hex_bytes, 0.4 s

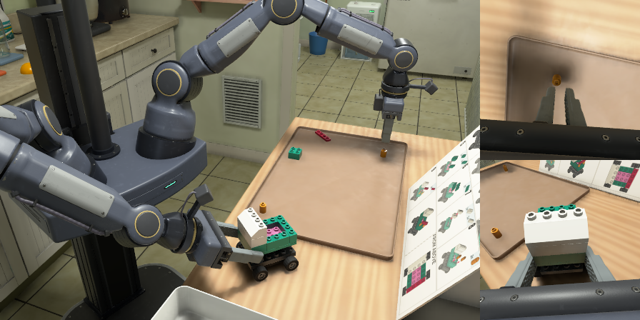R 7 552 619, 80 49 34, 39 0 -92, 63. L 388 538 1031, -1 100 0, -26 0 -97, 14. Base. Camera 609, -1 51 86, 100 1 0

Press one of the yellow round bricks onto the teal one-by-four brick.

80080080080080080084A8147DD8C6800800800E06800800800
